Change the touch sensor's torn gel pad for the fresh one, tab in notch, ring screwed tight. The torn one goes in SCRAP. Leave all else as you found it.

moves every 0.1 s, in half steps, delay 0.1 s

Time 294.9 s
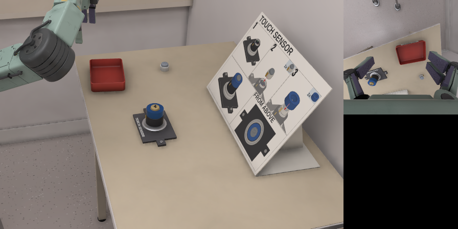C537 R443668572500600500506500600120e436638487

hold
B504503500
B514510500
B524517500
B527519501
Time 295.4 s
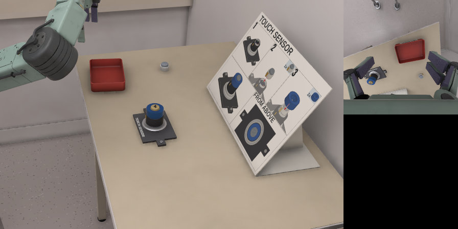C537 R448668575501600500506500600120e442638490

B520514501
hold
hold
hold
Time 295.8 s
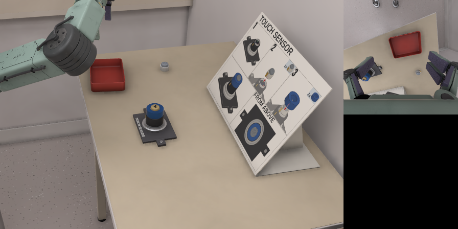C537 R453668578500600500506500600120e447638494

hold
hold
hold
R508502490500524500460
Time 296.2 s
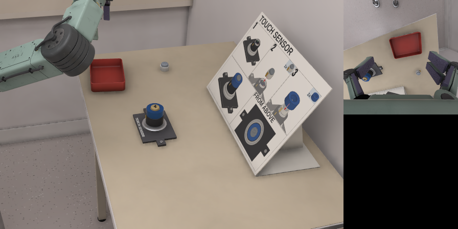C537 R453668578500600500506500600120e447638494

R518504479500552500460
R524506471500574500460e476488470
R528508466500586500460e483500468
R531508462500592500460e480496468
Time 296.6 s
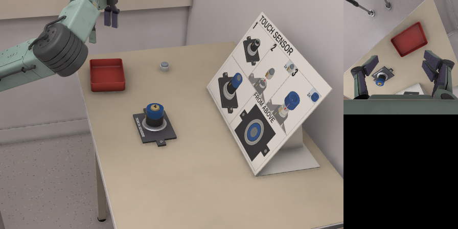C537 R457669573500600500551500586096e443636488

R532508461500592500468e485506469
R531508462500592500500e483500473
R530510465500590500500e486504473
R530508465500592500500e485502476
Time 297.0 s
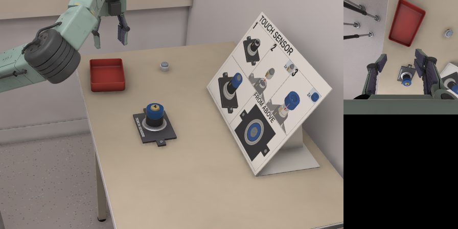C537 R464671565500600500593500536065e439637482

R531508462500592500500e491510478
R531508462500590500500e489508479
R532508464500592500500e485500479
R532508464500592500500e488504481
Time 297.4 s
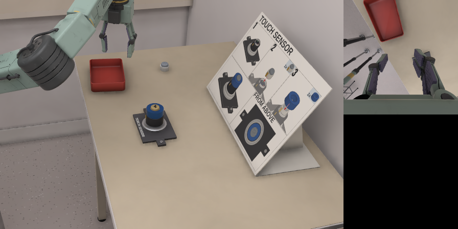C537 R471673557500600500596501471065e437638478

R531508462499592498500e485498483
R531510462499592498500e492508484
R532508464500592500500e490504485
R530508465500590500500e483494487
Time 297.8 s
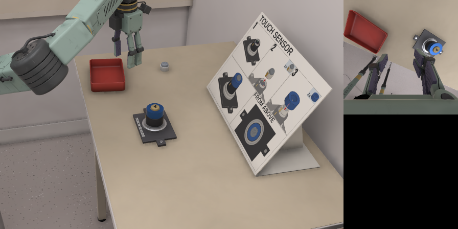C537 R477674549500600500556500417065e435639474

R529508463500590500500e490502487
R531508462500594500500e490502487
R532508464500592500500e495506489
R532508464497592499500e495506492
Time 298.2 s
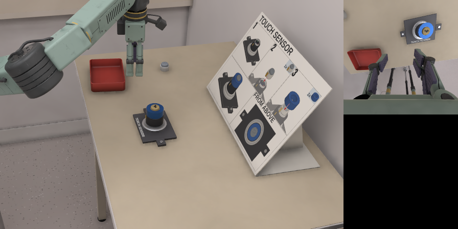C537 R484676542500600500493500400065e432639471

R531508462500592500500e490498492
R532510461500590500500e494504490
R534510460500592500500e496508490
R531514462500590500500e494500494
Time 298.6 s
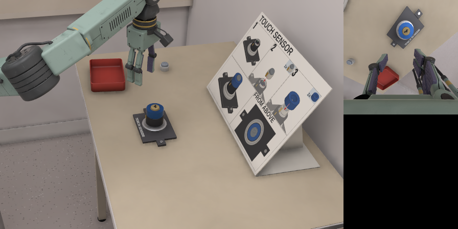C537 R490678534500600501433500425065e431640469

R530516465499592498500e496502493
R524518471499588498500e500510493
R520524476500580500500e499508494
R514528482500550500500e499506494
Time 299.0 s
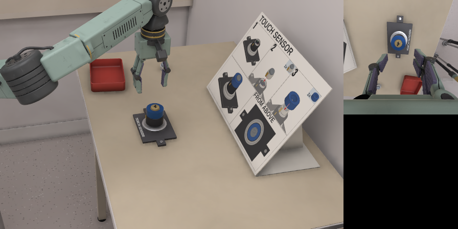C537 R496682527500600501402500479065e430642468

R508528490500520500500
R504522495
hold
R500502500
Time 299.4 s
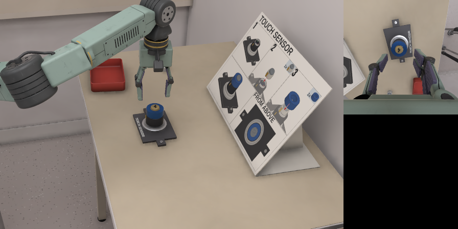C537 R497686526500600501401500488065e431643467

hold
R500500500
hold
R502502499498500501496
R502516496
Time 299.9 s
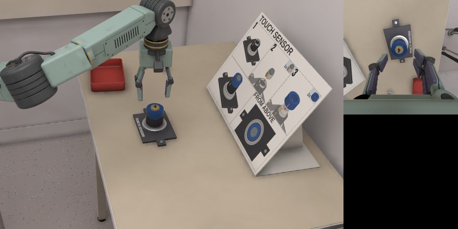C537 R497686526500600501401500487064e431643467

R506532494
R507544493
R507548496
R502542499
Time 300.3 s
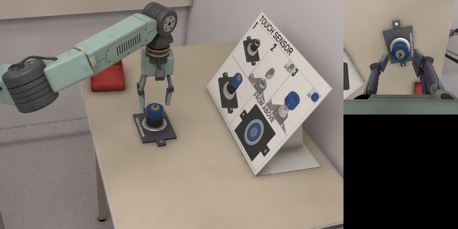C537 R498695525499600500401499487061e432646466

R500532500
R500516500
R499506498
hold
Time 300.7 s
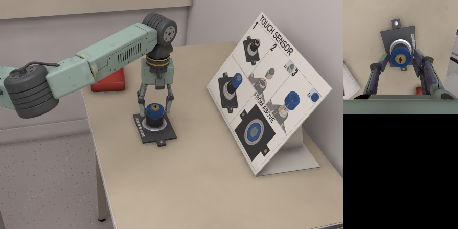C537 R498699525499600500401499487061e432648465

R500500500499500498478
hold
hold
hold
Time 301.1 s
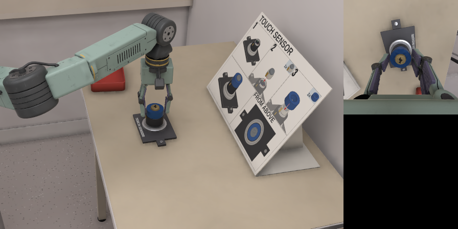C537 R498699525500600499401500487049e432648465

hold
hold
hold
hold
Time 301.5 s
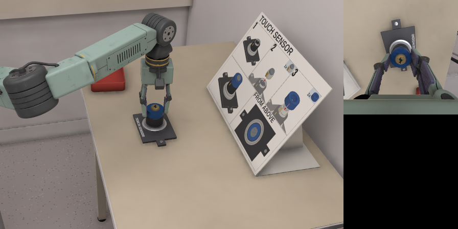C537 R498699525500600499401500488048e432648465

R500500500501484502500
R500500500501464502500
R500500500500430500500
R500500500500400500500
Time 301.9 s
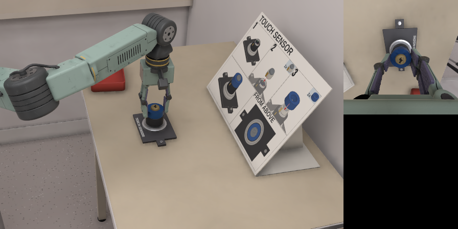C537 R498699525500600500405500470048e432649464

R500500500500386500500
R500500500500380500500e514538496
R500500500500382500500
R500500500500382500500e503514498
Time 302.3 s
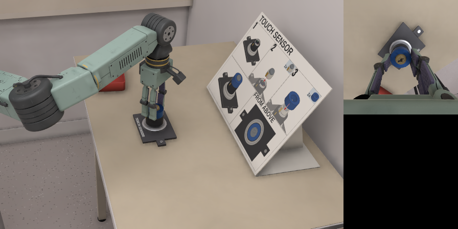C537 R498699525500600500467500405048e435657463

R500500500500382500500e497496499
R500500500500380500500
R500500500500380500500e500498500
R500500500500382500500e497496499
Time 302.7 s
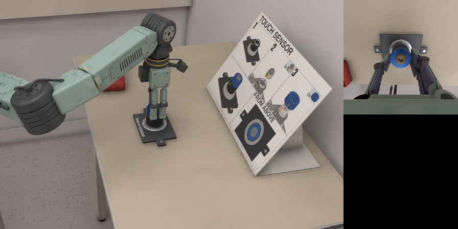C537 R498699524500600500540500408048e435657463

R500500500500380500500
R500500500500382500500e498496501
R500500500500382500500
R500500500500380500500e500500500
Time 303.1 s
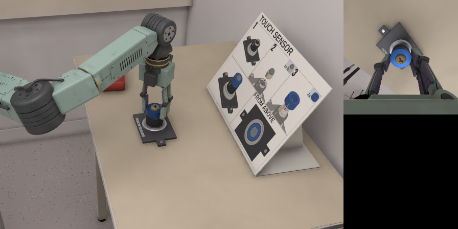C537 R498699524500600500598500479048e435657463

R500500500500378500500e498494501
R500500500500380500500
R500500500500380500500e503504501
R500500500500380500500e496496498
